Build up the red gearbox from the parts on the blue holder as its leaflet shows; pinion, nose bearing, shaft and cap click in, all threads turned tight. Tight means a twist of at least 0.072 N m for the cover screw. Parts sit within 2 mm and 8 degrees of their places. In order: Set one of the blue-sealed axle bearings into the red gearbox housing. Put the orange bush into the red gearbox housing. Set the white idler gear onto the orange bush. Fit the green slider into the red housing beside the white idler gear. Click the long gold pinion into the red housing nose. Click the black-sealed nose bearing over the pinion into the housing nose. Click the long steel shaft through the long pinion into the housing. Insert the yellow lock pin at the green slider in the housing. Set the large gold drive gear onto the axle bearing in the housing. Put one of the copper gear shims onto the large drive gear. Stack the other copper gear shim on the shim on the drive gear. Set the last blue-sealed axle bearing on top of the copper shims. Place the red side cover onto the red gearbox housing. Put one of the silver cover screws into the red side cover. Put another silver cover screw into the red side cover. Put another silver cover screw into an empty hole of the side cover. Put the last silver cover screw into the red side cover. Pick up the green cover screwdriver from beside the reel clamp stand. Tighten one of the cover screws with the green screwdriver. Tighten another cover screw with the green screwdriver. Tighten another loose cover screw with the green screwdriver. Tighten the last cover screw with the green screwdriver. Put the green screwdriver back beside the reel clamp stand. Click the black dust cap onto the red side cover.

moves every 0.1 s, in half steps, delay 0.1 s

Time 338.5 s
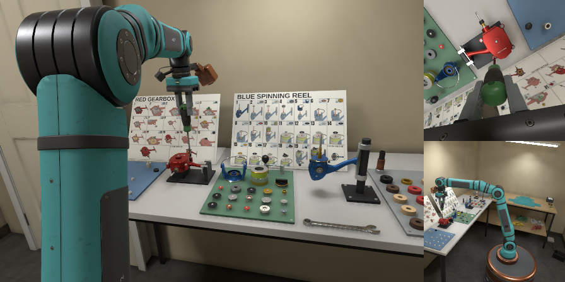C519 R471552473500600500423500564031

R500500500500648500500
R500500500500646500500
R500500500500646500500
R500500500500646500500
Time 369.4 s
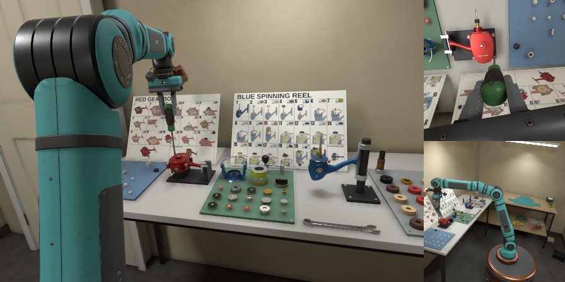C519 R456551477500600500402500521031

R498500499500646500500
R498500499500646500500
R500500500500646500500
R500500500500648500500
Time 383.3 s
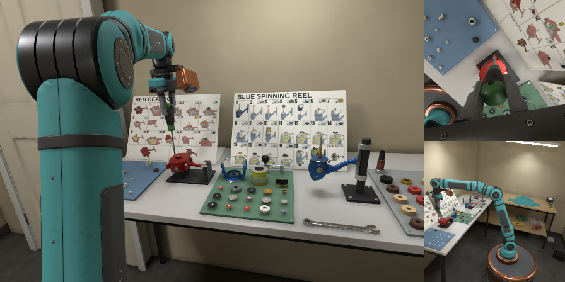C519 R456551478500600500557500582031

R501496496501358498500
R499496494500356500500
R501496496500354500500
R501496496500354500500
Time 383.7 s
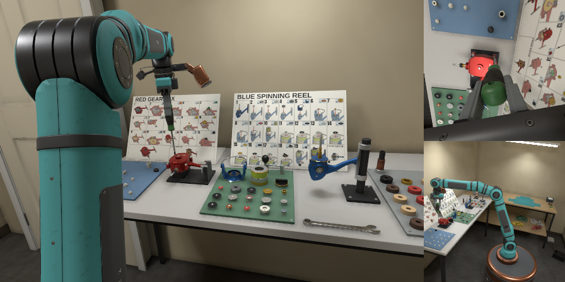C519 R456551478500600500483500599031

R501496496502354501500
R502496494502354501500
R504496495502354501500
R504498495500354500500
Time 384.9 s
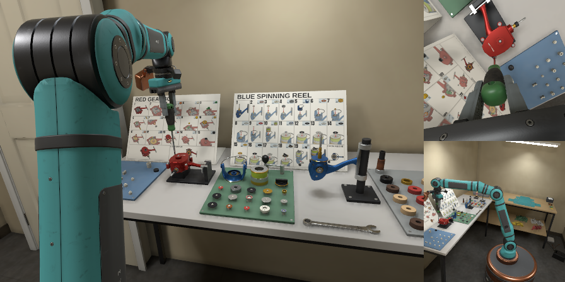C519 R456551477501600500448501415031

R503498500500356500500
R502498501500354500500
R502496501500354500500
R500496500498358499500
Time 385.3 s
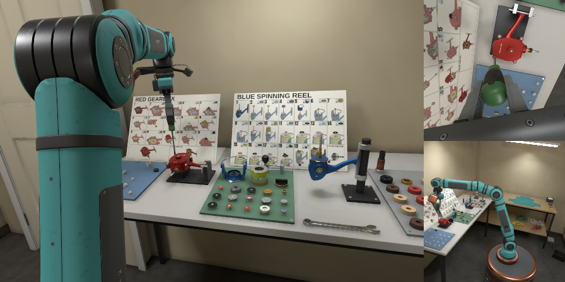C519 R456551478500600501525501403031

R501500498498390499500
R501504498500438500500
R502504497500508500500
R502502497500574500500
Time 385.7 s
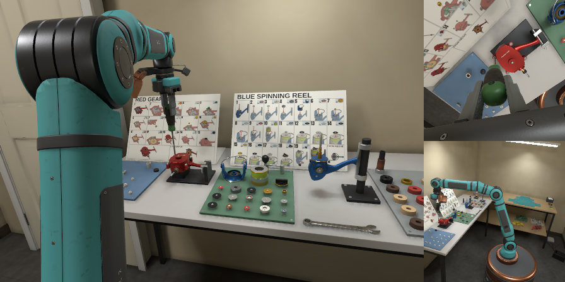C519 R456552478500600500572500430031

R501500496500618500500
R501500496500640500500
R501500496500648500500
R501500496500648500500
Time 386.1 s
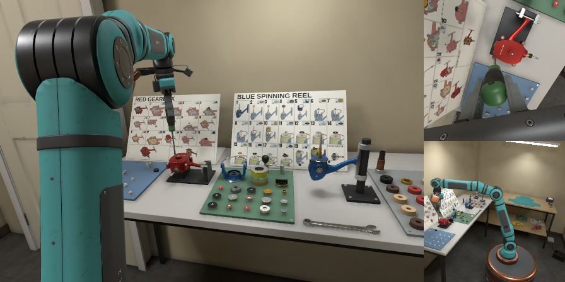C519 R456552478500600500520500402031

R501500496502648501500
R499500494502646501500
R499500494502646501500
R498500496500646500500
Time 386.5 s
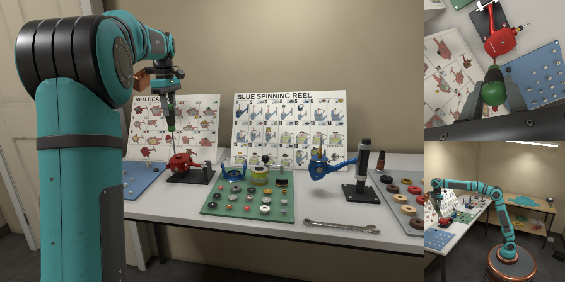C519 R456552478500600500443500418031

R498500496500646500500
R498500496500646500500
R498500496502646501500
R498500499502646501500
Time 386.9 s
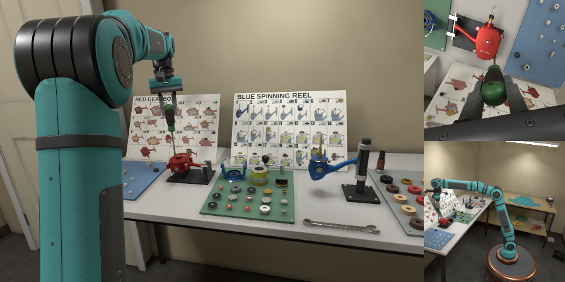C519 R456552477500600500401500484031

R498500499500646500500
R497500500500646500500
R498500499500646500500
R498500499500648500500
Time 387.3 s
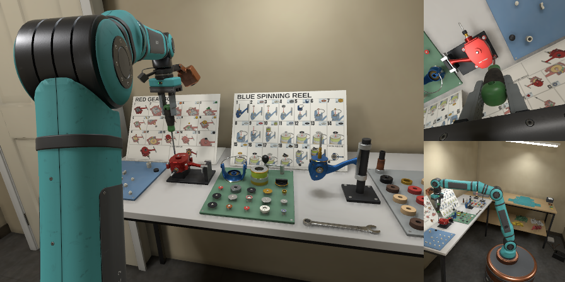C519 R456552477500600500420500560031

R500500500502650501500
R500500500500640500500
R500500500500612500500
R500500500500578500500
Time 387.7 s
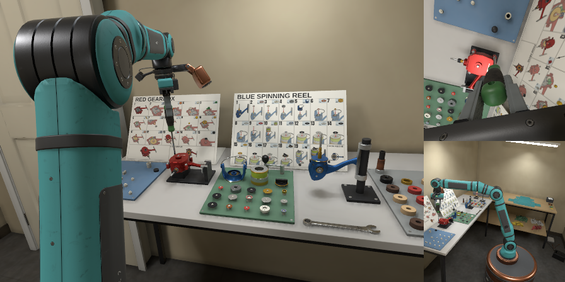C519 R456552478500600500486500599031

R501500498500544500500
R501500498
hold
hold
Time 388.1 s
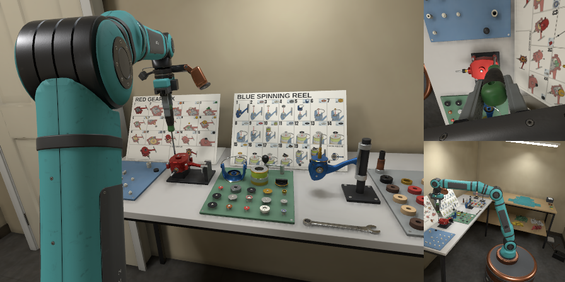C519 R456552478500600500511500599031

hold
R501500498502538501500
R501500498502574501500
R503500500502604501500
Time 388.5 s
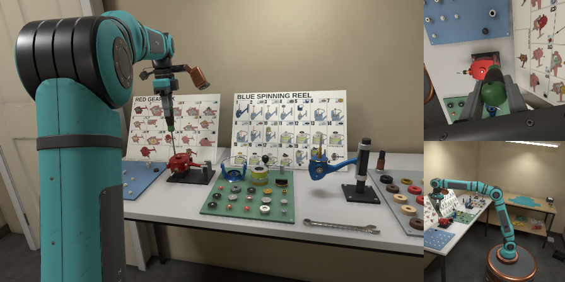C519 R456552478500600500521500598031

R503500500500614500500
R503500500500620500500
R503500500500618500500
R503500500500602500500
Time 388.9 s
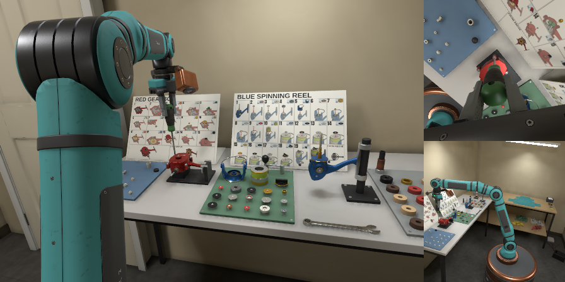C519 R456552478500600500573500569031

R503500500500580500500
R501500498500550500500
hold
hold
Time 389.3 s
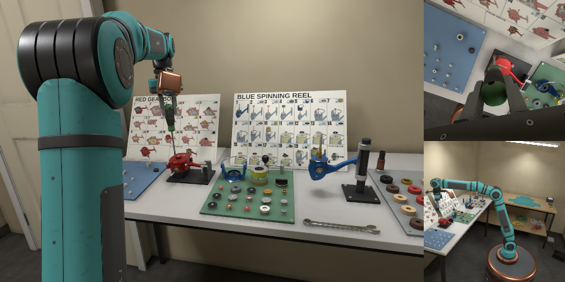C519 R456552478500600500593500537031

R502500497502508501500
hold
hold
R501496498
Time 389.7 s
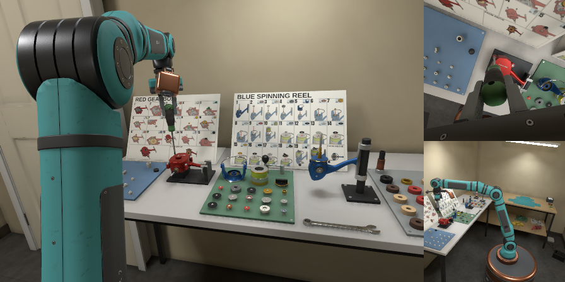C519 R456552478500600500594500533031

R501492498500496500500
R500492497500458500500
R500492497501414498500
R498494496501376498500
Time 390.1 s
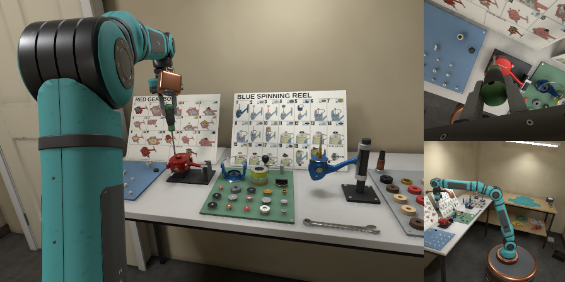C519 R456552478500600500591500543031

R498496496500360500500
R500496497500354500500
R501496496500352500500
R501496496502352501500
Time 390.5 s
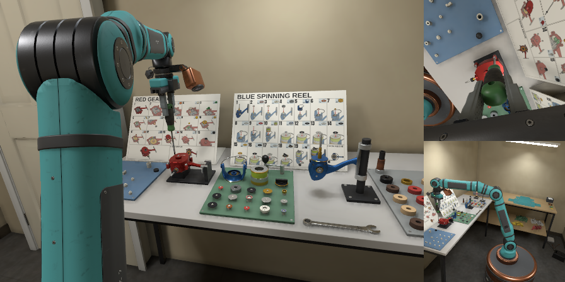C519 R456552478500600500536500593031

R501496493502352501500
R501498496503380500500
R501502496501424498500
R501504498501492498500
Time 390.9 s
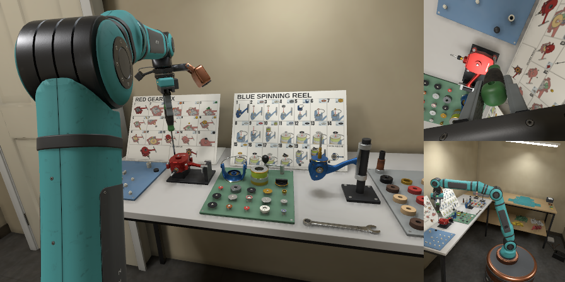C519 R456552478500600500463500593031

R501504498502558501500
R501500498502578501500
R501500498502560501500
hold
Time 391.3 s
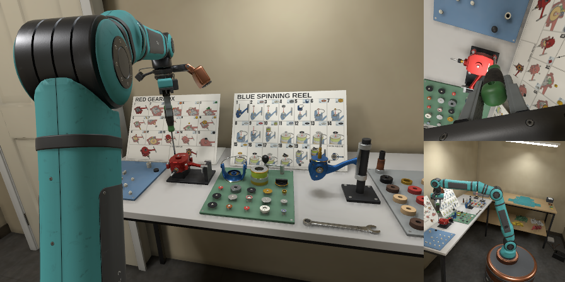C519 R456552478500600500483500598031

hold
hold
hold
hold
R501498498502500501500
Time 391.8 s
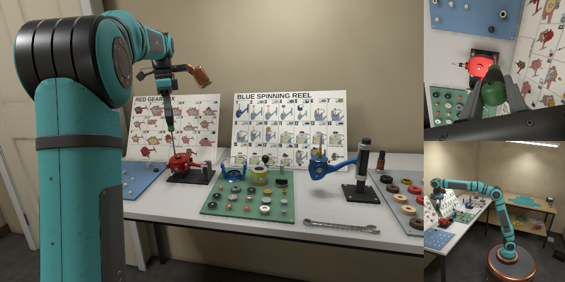C519 R456552478500600500490500600031

R501498498502496501500
R501494498
R501492498500494500500
R501486498
R500478497502496501500
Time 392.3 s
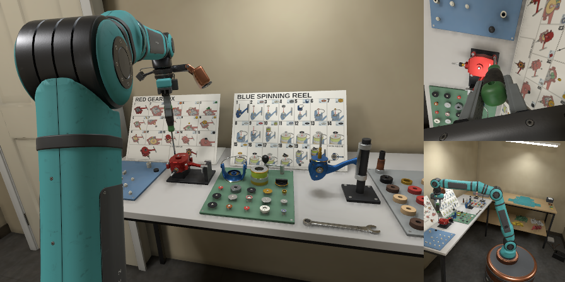C519 R456552478500600500489500599031

R500464497501492498500
R502450497501484498500
R504442495503458492500
R506444492504432488500
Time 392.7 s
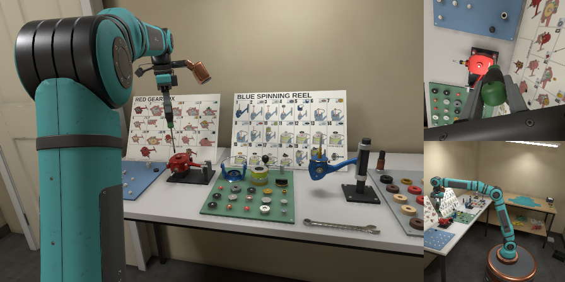C519 R456547478501600500484500599031

R507448488507412485500
R506458482509400485500
R508470476512396484500
R508480471515394487500
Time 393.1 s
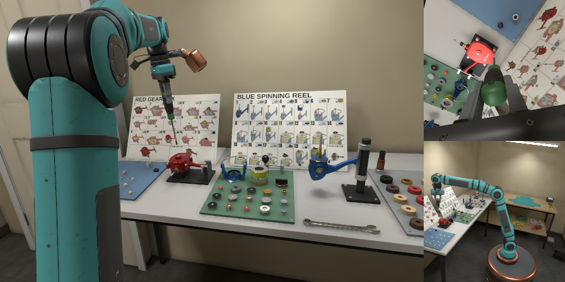C519 R456540477507600505445500584031

R510494465517394488500
R509504456520394490500
R509520449521394493500
R507530442521396496500
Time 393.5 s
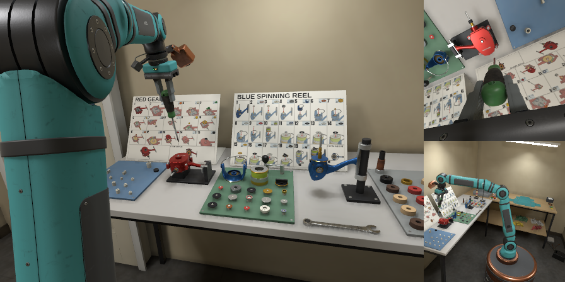C519 R457539472507598517408500539031

R507540439520396500500
R506544437520394503500
R505546435521394506500
R504546432519394508500
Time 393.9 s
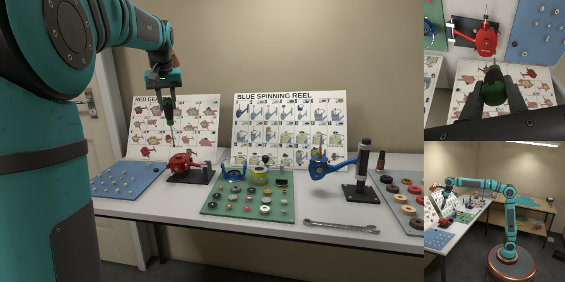C519 R458545463494596529402500482031

R503546431519394512500
R503548428515394514500
R504552420513394515500
R505558412511394519500
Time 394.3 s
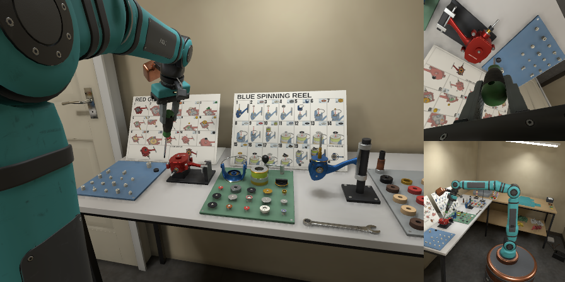C519 R459552452472592529428500430031

R506562408508392519500
R507562409504392521500
R508558418501392521500
R507552429497394520500
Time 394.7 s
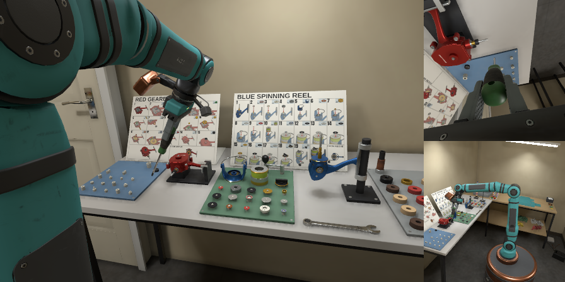C519 R459562439452587511479501402031

R506540444495398519500
R505534458492408517500
R504538472493432512500
R505548486495460506500
